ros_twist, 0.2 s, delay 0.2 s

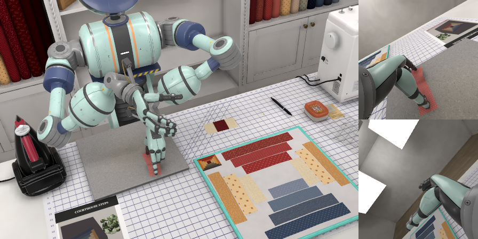R 664 18 395, 49 87 -11, 86 -50 -11, 96, tips 15 -12 123, 21 106 124, 4 106 125, -13 107 122. L 460 -29 27, -1 -17 -99, -100 2 0, 66, tips 15 8 124, 15 -102 125, 7 -43 74, -10 -40 66. Camera 1525 -243 1106, -74 23 -64, 35 93 -7

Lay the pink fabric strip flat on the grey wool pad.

right_twist: {linear: {x: 0.000, y: 0.000, z: 0.000}, angular: {x: 0.00, y: 0.00, z: 0.00}}
right_gripper: {position: 0.096}
right_thumb: {thumb_x: 0.000, thumb_y: 0.000, thumb_z: 0.000}
right_index: {index_x: 0.000, index_y: 0.000, index_z: 0.000}
right_middle: {middle_x: 0.000, middle_y: 0.000, middle_z: 0.000}
right_ring: {ring_x: 0.000, ring_y: 0.000, ring_z: 0.000}
left_twist: {linear: {x: -0.003, y: 0.004, z: 0.017}, angular: {x: 0.00, y: 0.00, z: 0.00}}
left_gripper: {position: 0.071}
left_thumb: {thumb_x: -0.005, thumb_y: -0.005, thumb_z: 0.002}
left_index: {index_x: 0.000, index_y: 0.000, index_z: 0.000}
left_middle: {middle_x: 0.000, middle_y: 0.000, middle_z: 0.000}
left_ring: {ring_x: 0.000, ring_y: 0.000, ring_z: 0.000}
